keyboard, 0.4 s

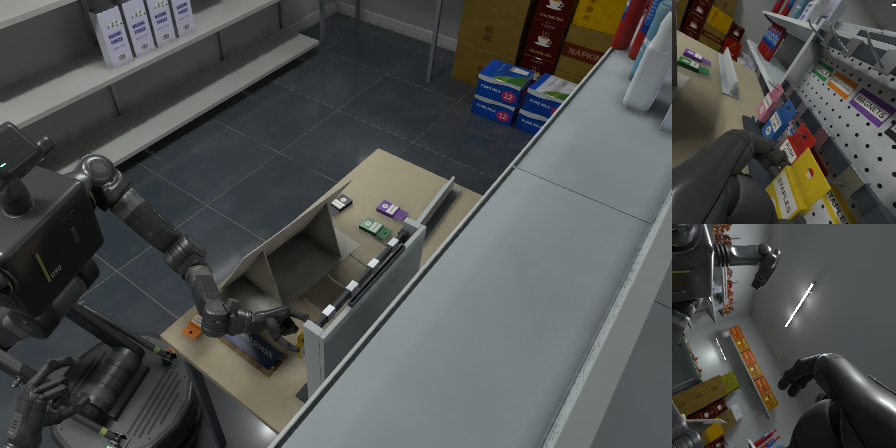R -489 929 489, 59 35 73, -23 -79 57, 63, tips 15 8 124, 24 86 125, 7 86 125, -10 40 66, -22 39 59. L -80 1149 722, 76 31 -56, -60 1 -80, 45, tips 14 -15 124, 23 -75 125, 6 -75 125, -10 -43 55, -22 -42 51. Base. Camera 1279, 0 71 70, 100 0 0

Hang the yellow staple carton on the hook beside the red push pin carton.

L> d14 f5 s11 x15 thumb 2 -1 1
